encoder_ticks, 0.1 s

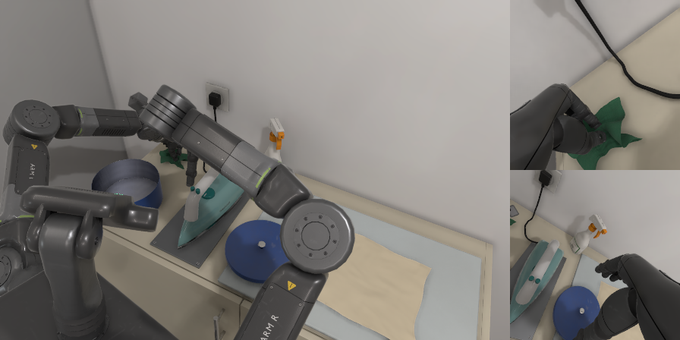R joints 142 5 -83 88 -86 97 -96, 429 81 298, 0 0 -100, 100 0 0, 96, tips 15 -12 123, 21 106 124, 4 106 125, -13 107 122, -28 104 102. L joints -46 133 29 79 94 -32 44, 641 424 4, 0 0 -100, -98 -21 0, 0, tips 15 -37 125, 17 -51 126, 6 -44 69, -10 -40 61, -20 -39 55. Torso joints 173. Camera -12 -327 836, 62 41 -68, 58 -81 4
3661,2103,1100,3048,1073,3155,952,96,15,-12,123,21,106,124,4,106,125,-13,107,122,-28,104,102,1524,3559,2383,2948,3115,1682,2547,0,15,-37,125,17,-51,126,6,-44,69,-10,-40,61,-20,-39,55,173

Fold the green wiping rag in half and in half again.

3661,2102,1100,3047,1073,3155,952,96,15,-12,123,21,106,124,4,106,125,-13,107,122,-28,104,102,1523,3559,2381,2948,3114,1682,2548,0,16,-54,120,18,-39,121,6,-44,66,-10,-40,59,-21,-39,53,173
